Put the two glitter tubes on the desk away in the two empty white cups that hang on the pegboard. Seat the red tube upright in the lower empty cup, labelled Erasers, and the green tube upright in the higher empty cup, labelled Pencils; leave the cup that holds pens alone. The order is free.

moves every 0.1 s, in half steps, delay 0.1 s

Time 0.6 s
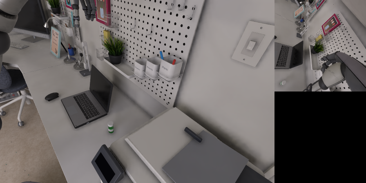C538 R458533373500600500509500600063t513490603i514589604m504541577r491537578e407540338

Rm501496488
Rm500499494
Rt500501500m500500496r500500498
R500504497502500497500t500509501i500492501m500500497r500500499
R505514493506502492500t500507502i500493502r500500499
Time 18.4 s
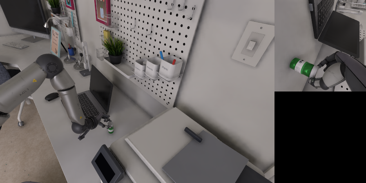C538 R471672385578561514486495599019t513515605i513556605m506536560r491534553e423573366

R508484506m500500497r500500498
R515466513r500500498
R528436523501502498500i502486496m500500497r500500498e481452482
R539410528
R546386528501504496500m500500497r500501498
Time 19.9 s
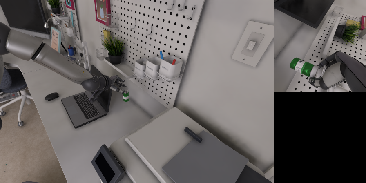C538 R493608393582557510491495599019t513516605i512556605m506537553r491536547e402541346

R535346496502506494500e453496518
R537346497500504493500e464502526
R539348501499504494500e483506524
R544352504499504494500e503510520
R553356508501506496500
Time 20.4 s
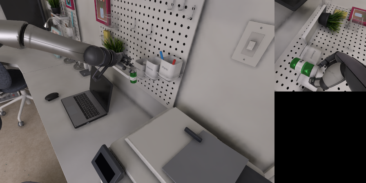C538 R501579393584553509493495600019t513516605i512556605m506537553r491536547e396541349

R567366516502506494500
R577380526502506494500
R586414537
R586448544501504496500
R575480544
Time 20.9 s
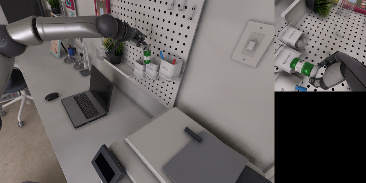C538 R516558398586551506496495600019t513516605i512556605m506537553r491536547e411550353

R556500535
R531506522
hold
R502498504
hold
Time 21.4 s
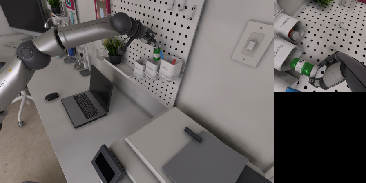C538 R524558403586550505497495600019t513516605i512556605m506537553r491536547e421557354

hold
hold
R503512502499500502500
R508526503500500507500
R515546506499498512500
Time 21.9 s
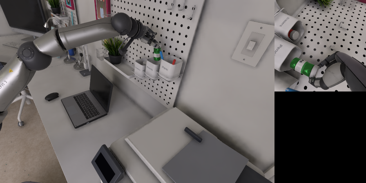C538 R524560403586551505497495600019t513516605i512556605m506537553r491536547e422559354

R520560510500498514500
R523572509498498516500
R520576510500500514500
R515570506501500513500
R510560503
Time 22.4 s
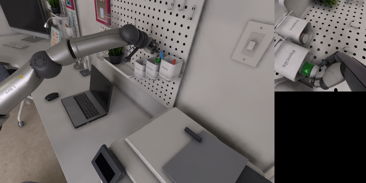C538 R529574405580559505497495600019t513516605i512556605m506537553r491536547e429566354

R504544501501500506500
R500532500
R498518499
hold
hold
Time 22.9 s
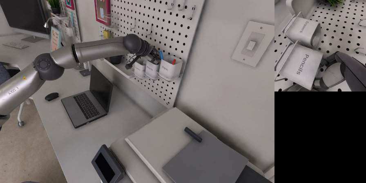C538 R530580405579561506497495600019t513516605i512556605m506537553r491536547e429567355

hold
Rt501511498i502489497
Rt500504499i500496499
Rt500499500i500501500
Rt500498500i500502500
Rt500497500i500503500
Rt500496500i500503500
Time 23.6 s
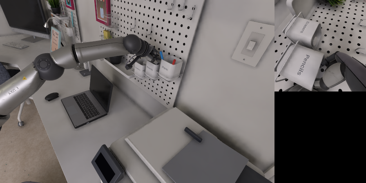C538 R530580405579561506497495600022t512514605i512559605m506537553r491536547e429567355

R497496498
R497490498
R494480498
R491468499
R479458492
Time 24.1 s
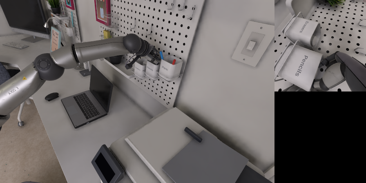C538 R529579405579561506497494600026t512511605i512561605m506537553r491536547e430567354

R467454488t500503500i500503500m500499504r500499504
R467464488m500500505
R476478493t500503500m500500505r500499505
Rm500500505r500499504
Rm500500504r500499504
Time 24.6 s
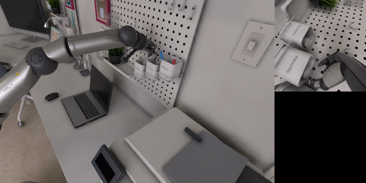C538 R525572404579561506497494600025t512513605i512564605m506537558r491535552e425562355

Rt500501500
hold
hold
hold
R486496492t500492500i500508500m500500501
R473492483t500487500i500513500
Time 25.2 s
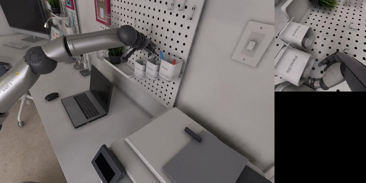C538 R525572404579561506497495600024t512514605i512565605m506537562r491534555e424561355

R456486469
R439484454e427432489
R429484434
R425488419
R433490415
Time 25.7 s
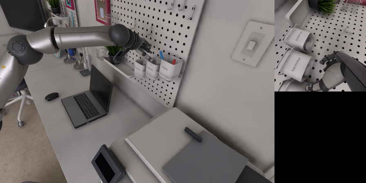C538 R516570396579561506497494600043t512501605i512577605m506537563r491534555e410549353

R442494419
R458496435
R469498451
R482498470
hold
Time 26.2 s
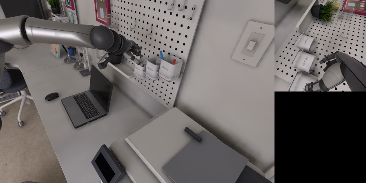C538 R507569383579561506497494600044t512501605i512577605m506537563r491534555e401542347

R495498494
hold
hold
hold
hold
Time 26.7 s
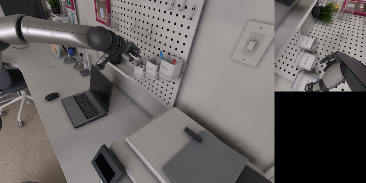C538 R506569381579561506497494600044t512501605i512577605m506537563r491534555e401541347

hold
hold
hold
hold
hold
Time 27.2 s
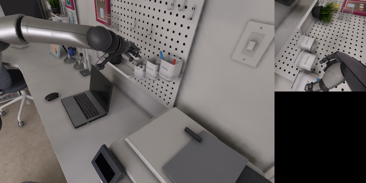C538 R506569381579561506497494600044t512501605i512577605m506537563r491534555e401541347

done
